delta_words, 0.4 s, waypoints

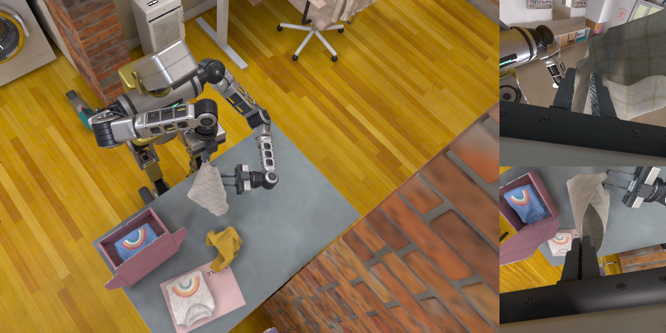R -47 1109 539, -2 98 -17, 85 11 51, 2. L -5 1376 581, -98 -20 -9, 9 0 -100, 21. Base. Camera 1546, 8 90 42, 100 -8 0

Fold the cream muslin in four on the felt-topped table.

R right 0 tipaway 0 close 2 L right 0 B500500500
